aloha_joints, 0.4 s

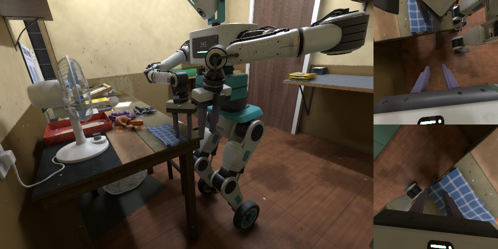R joints 69 -2 -90 90 68 -91 52, 346 91 772, 0 0 -100, 64 -76 0, 50. L joints 98 77 -105 125 95 -74 -43, 352 277 861, 0 -21 -98, -100 0 0, 40. Torso joints 320. Base. Camera 714 744 1134, -47 -79 -38, -84 53 -6
[1.704, 1.341, -1.829, 2.184, 1.665, -1.296, -0.753, 0.32, 1.198, -0.037, -1.568, 1.576, 1.195, -1.589, 0.908, 0.39, 0.320, 0.000, 0.000, 0.000]

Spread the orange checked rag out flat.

[1.704, 1.341, -1.829, 2.184, 1.665, -1.296, -0.753, 0.32, 1.215, -0.017, -1.522, 1.632, 1.214, -1.646, 1.048, 0.39, 0.320, 0.000, 0.000, 0.000]
